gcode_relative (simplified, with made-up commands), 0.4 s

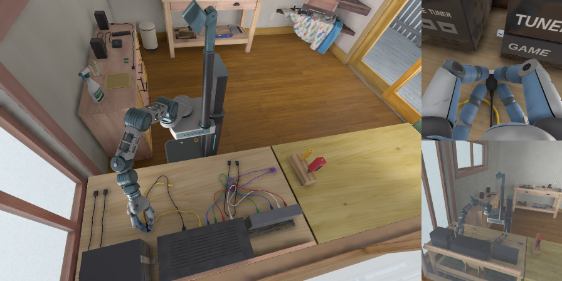R 369 709 54, -15 75 -64, 78 -31 -54, 24, tips 0 -19 156, 18 0 155, 0 24 158, -24 0 157. Base. Camera 180 956 1083, -20 -54 -82, -96 26 7

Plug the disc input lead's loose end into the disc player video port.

G91 G1 X0.4 Y0.3 Z11.3 A0.0 B0.0 C0.0 S23.9
M100 (thumb) 0.0 -2.5 2.1
M100 (index) 3.4 0.0 3.6
M100 (middle) 0.0 3.8 2.7
M100 (ring) -3.8 0.0 2.7
